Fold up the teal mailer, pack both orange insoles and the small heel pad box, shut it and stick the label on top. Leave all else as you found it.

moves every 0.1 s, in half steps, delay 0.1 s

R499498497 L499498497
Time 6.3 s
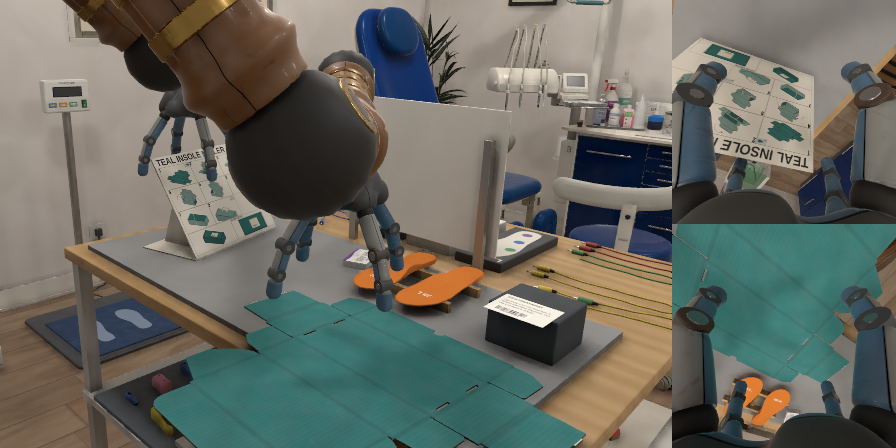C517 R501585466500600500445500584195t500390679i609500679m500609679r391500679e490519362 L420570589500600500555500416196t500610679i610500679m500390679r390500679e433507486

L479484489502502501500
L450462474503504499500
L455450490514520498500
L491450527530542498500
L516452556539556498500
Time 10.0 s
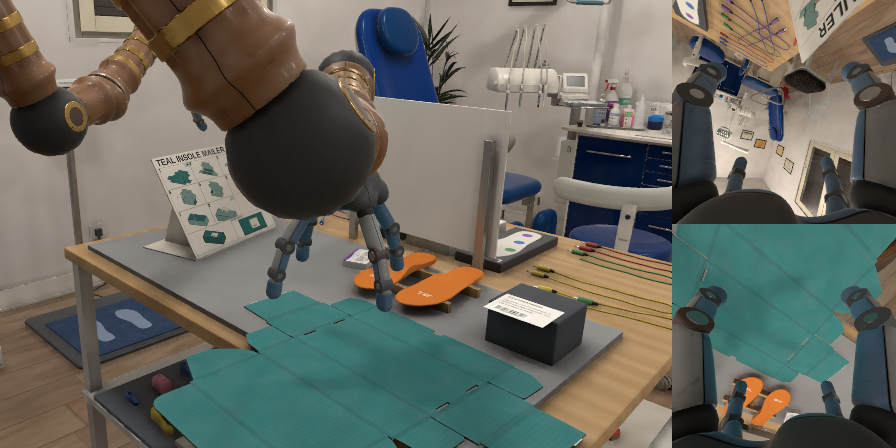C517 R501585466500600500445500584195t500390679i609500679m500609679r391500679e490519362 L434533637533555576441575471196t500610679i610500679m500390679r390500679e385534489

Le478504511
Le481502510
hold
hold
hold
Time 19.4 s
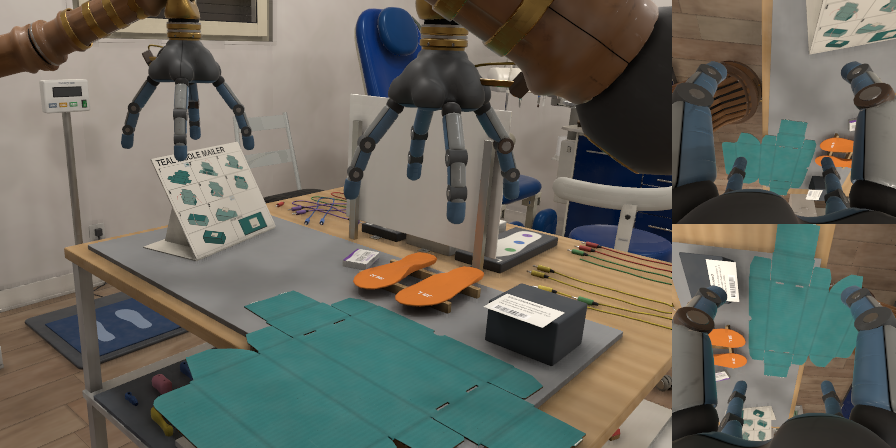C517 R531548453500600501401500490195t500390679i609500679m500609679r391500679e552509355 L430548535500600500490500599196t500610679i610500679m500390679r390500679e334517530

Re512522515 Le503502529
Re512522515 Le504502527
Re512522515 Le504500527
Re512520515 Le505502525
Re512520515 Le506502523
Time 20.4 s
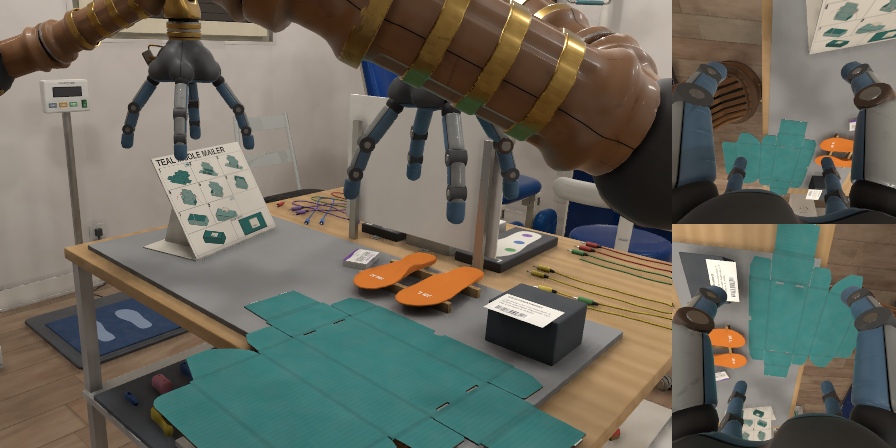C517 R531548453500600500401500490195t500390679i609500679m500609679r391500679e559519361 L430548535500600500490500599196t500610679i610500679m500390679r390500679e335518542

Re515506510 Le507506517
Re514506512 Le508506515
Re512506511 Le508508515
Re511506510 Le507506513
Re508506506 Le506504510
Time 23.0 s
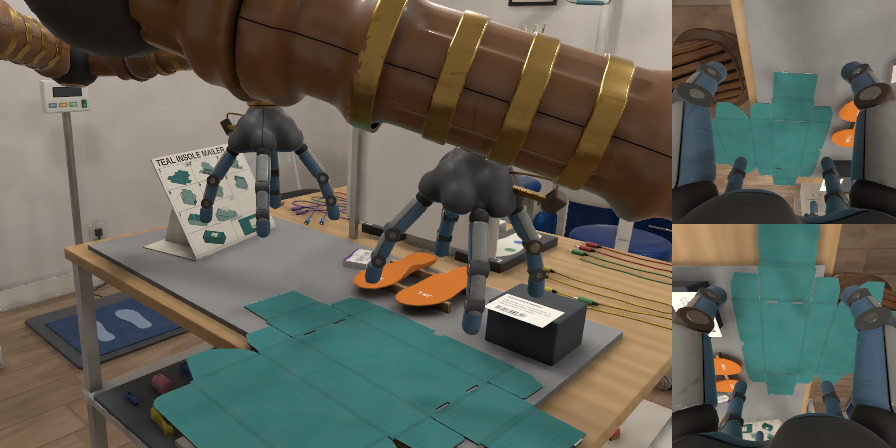C517 R540579442493599507400493501195t500390679i609500679m500609679r391500679e558521333 L475576504505600493500507600196t500610679i610500679m500390679r390500679e378516551

R511548483505506503500 L569546450497504494500
R507550486 L567548449497506494500e568548470
R502550492 L563550454498506495500
R500552496500502500500 L544568469
R499548497 L522578484500500496500
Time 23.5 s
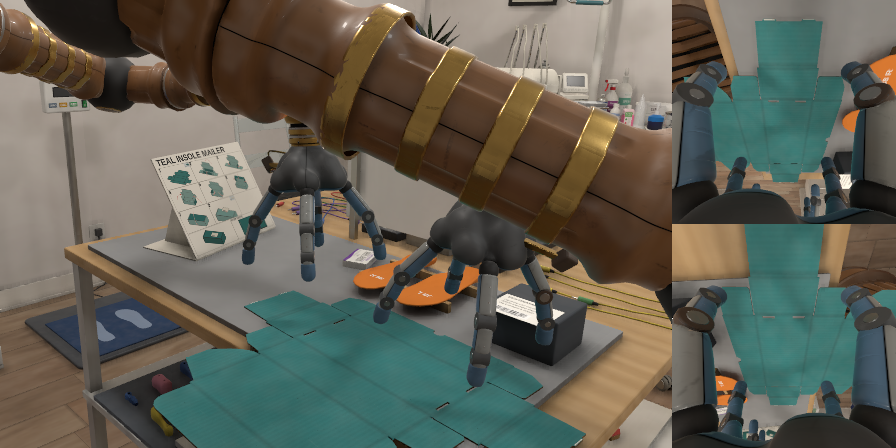C517 R543595438490599510401490504195t500390679i609500679m500609679r391500679e553530327 L494592491508599490505509599196t500610679i610500679m500390679r390500679e395527544

R498528499 L505552494
hold
R496498498
L496500498
hold
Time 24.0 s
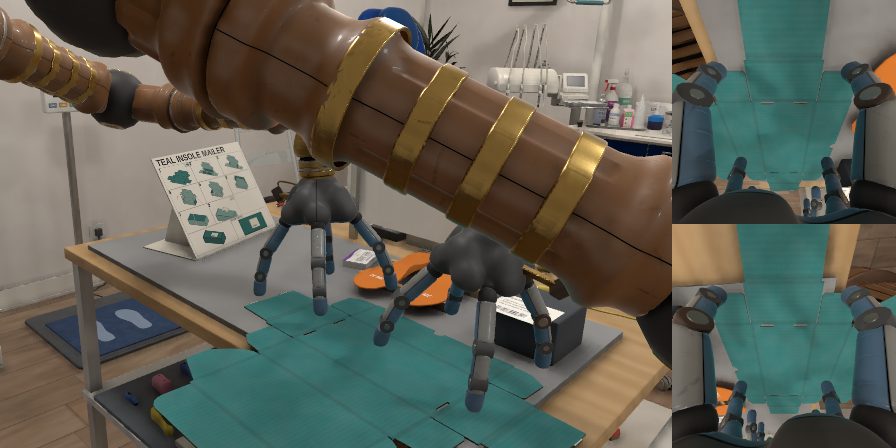C517 R543599438490599510401490504195t500390679i609500679m500609679r391500679e552532326 L496599490509599490505509599196t500610679i610500679m500390679r390500679e395531542

hold
R499498502
hold
hold
hold
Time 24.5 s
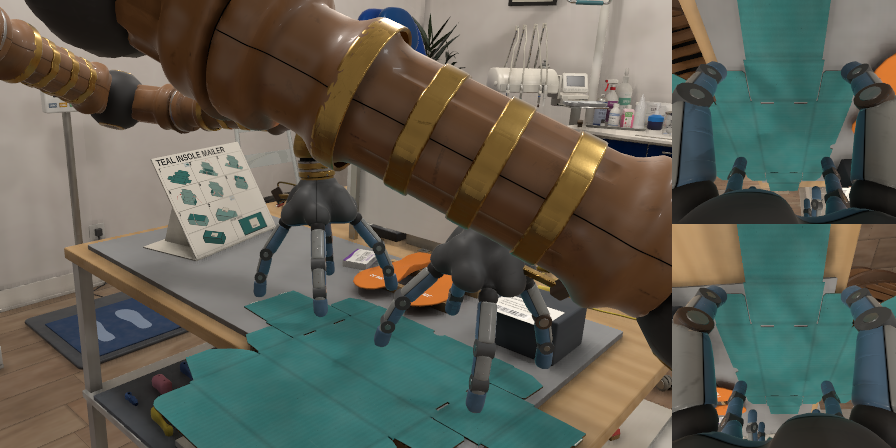C517 R543599438490599510401490504195t500390679i609500679m500609679r391500679e552532326 L496599490509599490505509599196t500610679i610500679m500390679r390500679e395531542

R497520501 L497520501
R497542501 L497544501
R496550500 L497552501e497522492
R498546499 L497546501e499516493
R496536498 L496536498
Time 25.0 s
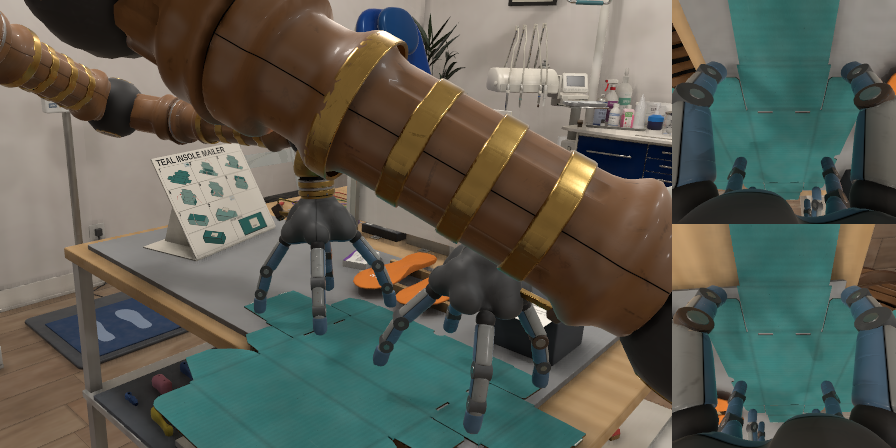C517 R543610438490599510401490504195t500390679i609500679m500609679r391500679e550536327 L496611490509599490505510599196t500610679i610500679m500390679r390500679e394535541

R498524499 L496524498
R496518498 L497518501
R498516499 L497516501
R497514501 L497516501
L497514501
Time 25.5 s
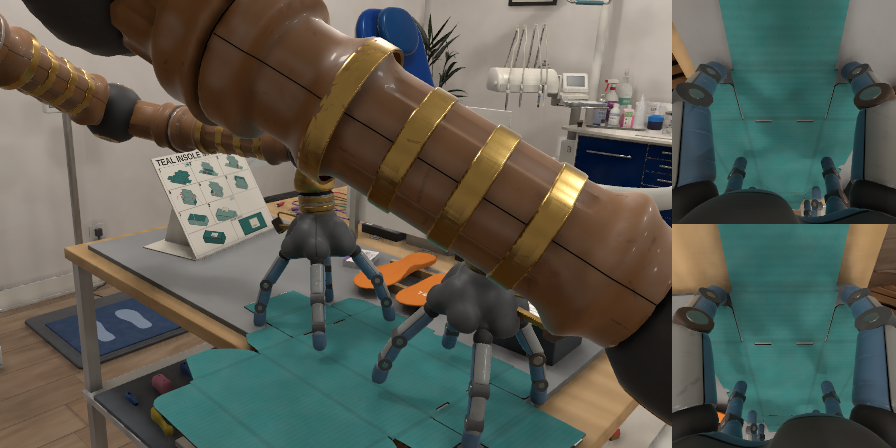C517 R543613438491599508401491504195t500390679i609500679m500609679r391500679e549538328 L496613490508599492505508600196t500609679i610499679m500390679r390500679e395536539

R498510499
hold
Rt500503500i497499500m500497500r503500500 Lt500498500i497501500m500503500r503500500
Rt500505500i495499500m500495500r505500500 Lt500495500i495501500m500505500r505500500
Li494501500m500505500r505500500
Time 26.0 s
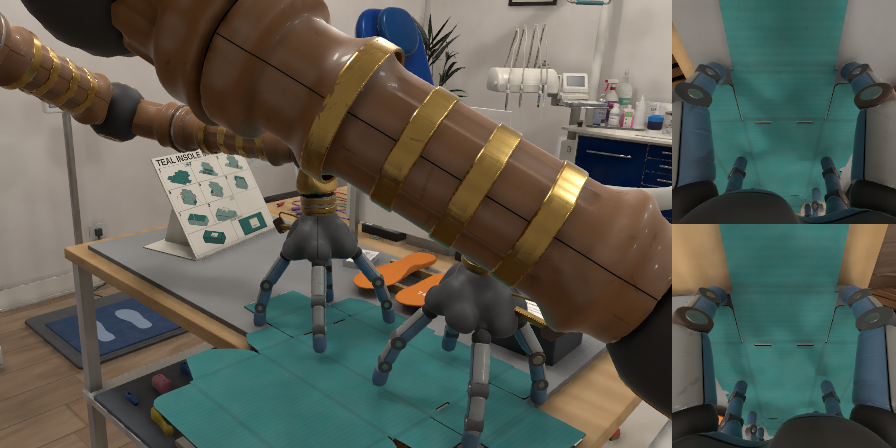C517 R543614438492599508400492504195t500391678i609501678m500606679r394500679e550538329 L496614490507599493505507600196t500609678i610499678m500393679r393500679e396536539

Rt500506501i493499501m500496500r504500500 Lt500494501i492501501m500505500r505500500
Rm500497500r503500500 Lt500494501
Rt500507501i492498502 Lt500494501
Rt500513504i479498506m500486503r514500503 L496508498493500496500t500488504i479503506m500514503r514500503
Rt500524505i462498507m500469504r531500504 Lt500477506i462503507m500531504r531500504
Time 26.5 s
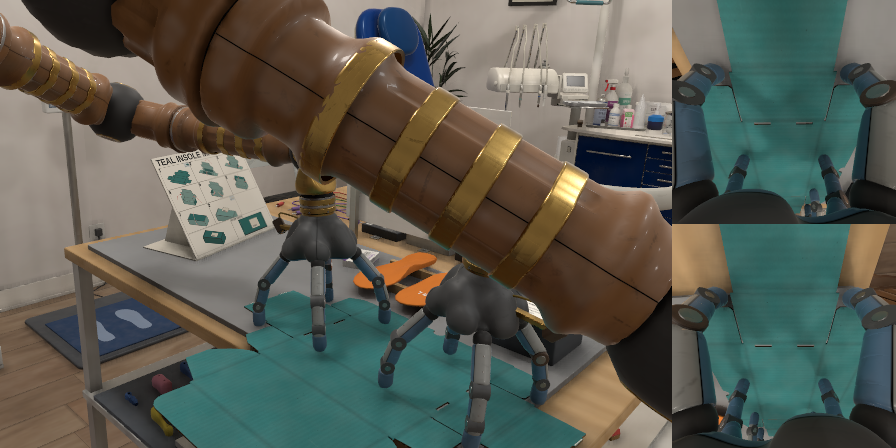C517 R544614438493599508400492504182t500394678i608502677m500596681r404500681e550538328 L495614491507599493505507600183t500607678i608497677m500405681r405500681e396536539

Rt500532505i450498505m500458502r542500502 Lt500469506i451503506m500540503r541500503
Rt500527503i457498504m500471500r529500500 Lt500473504i459503505m500527501r527500501
R492512507t500515501i475498502m500495500r505500500 Lt500484501i477502503m500503500r503500500
R485512515t500510500i481497500m500508499r492500499 L496514498t500492499i484502500m500491498r490500498
R479512523t500505499i487497500m500515499r485500499 L488514505t500496499i489502500m500485498r484500498
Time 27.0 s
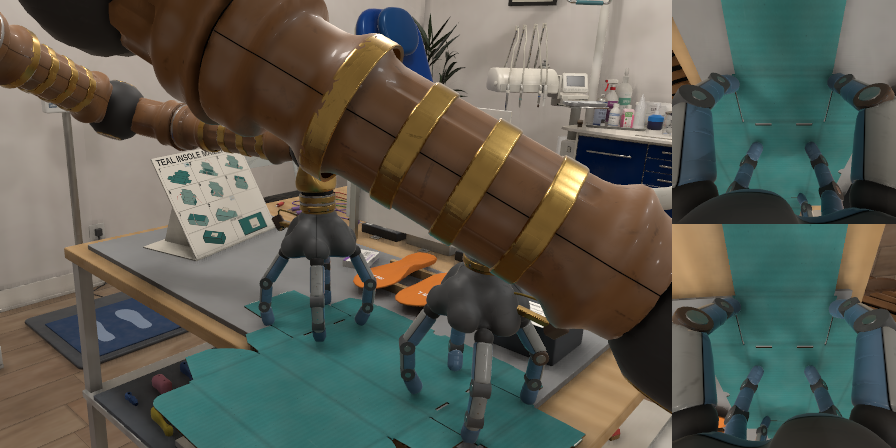C517 R543614438493600506400493505140t500410681i593501680m500569682r431500682e550537329 L494613491506600493505507600142t500590681i590497680m500429682r429500682e396536540

R471510530510498507500t500500499i493498500m500518498r483500498 L479514514493498492500t500504498i500503499m500479497r479500497
R467510537510496507500t500495499i500500499m500522497r478500497 L470512523493496492500t500508499i506504499m500479498r479500498
R460508547508494506500 L461512531495494493500m500485498r485500498
R454508553508494506500 L452514540t500509499i516506499m500486498r486500498
R449508559508494506500 L444514547496496495500e426506513
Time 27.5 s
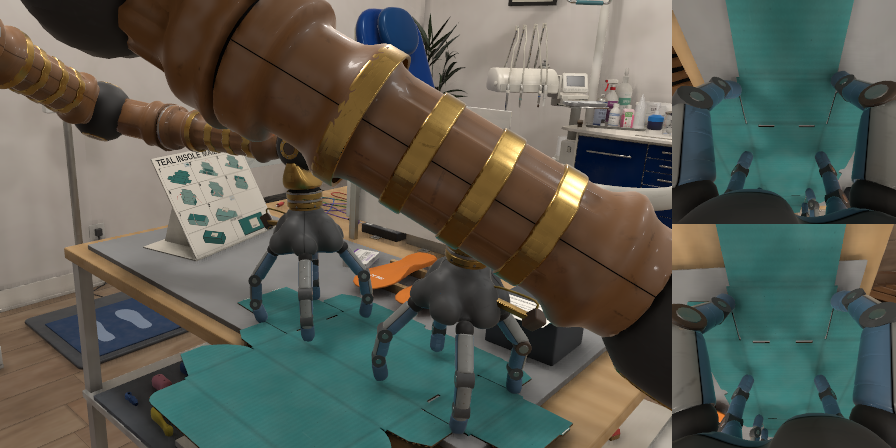C517 R536614448493599508400493502171t500401678i598495677m500592679r408500679e552540338 L486613499508599492502508600176t500598679i586493680m500403679r403500679e385537542

R444508563506492505500e505518555 L439514552496496495500t500496500i514506500m500496500r496500500e417502513
R439508570506492505500 L434514558497496494500t500502500i514507499m500498500r498500500
R436506575506492505500 L427514561498496495500
R433506576508492506500 L426514560498496495500
R434506574508492506500 L427512561498496495500t500498500i511509499m500502500r502500500
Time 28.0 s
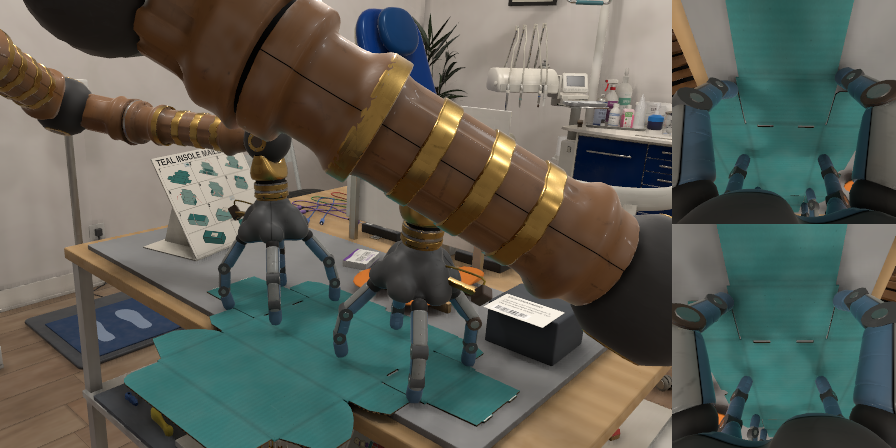C517 R522614466492599507400492496172t500401678i600497677m500593679r407500679e554543359 L469613514508599492495509599182t500601679i591492680m500400679r399500679e365535546

R439506570506492505500 L429514558498496495500t500485500i494509499m500517500r517500500
R445506566506494505500 L434514553498496495500t500499500i509508499m500499500r499500500e414496496
R449508559506494505500 L441514548498496495500t500505500
R453506552 L451512542t500499501i501508500m500502500r503500500
R462508543505496507500 L456514536498498495500t500505500i512508500m500496500r497500500
